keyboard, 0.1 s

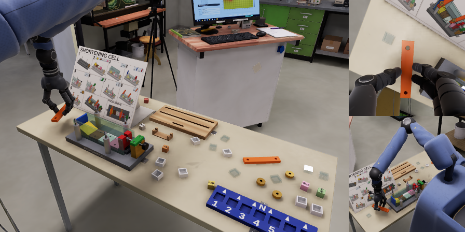R -516 637 1057, 2 100 1, 99 -2 -10, 23, tips 0 -24 176, 15 21 178, -15 22 177. Base. Camera 727, 1 53 85, 100 -2 0

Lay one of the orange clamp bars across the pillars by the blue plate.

> d13 r22 s8 e2 x14
